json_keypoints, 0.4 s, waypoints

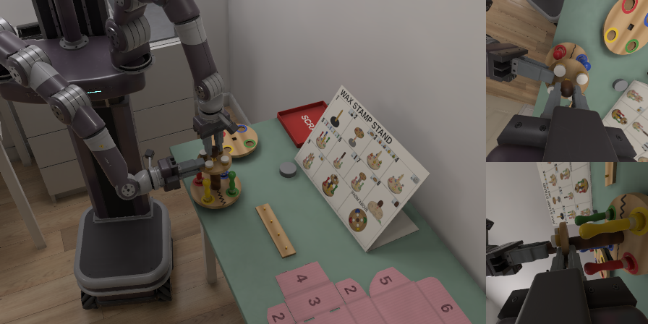R 338 367 148, -26 96 1, -1 0 -100, 11. L 325 408 203, 0 0 -100, -44 90 0, 25. Base. Camera 1444 370 1279, -70 8 -71, 11 99 0
{"right": {"points": [369.8, 251.7, 147.2, 338.2, 367.4, 163.3, 338.0, 367.5, 132.4]}, "left": {"points": [325.1, 408.0, 323.0, 315.2, 428.5, 203.1, 334.8, 388.4, 202.9]}, "base": [0.0, 0.0, 0.000]}

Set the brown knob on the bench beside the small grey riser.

{"right": {"points": [369.7, 251.7, 147.1, 338.1, 367.4, 157.6, 338.0, 367.4, 137.6]}, "left": {"points": [315.2, 443.0, 338.1, 313.3, 453.1, 218.2, 317.1, 433.5, 218.1]}, "base": [0.1, 0.0, 0.000]}
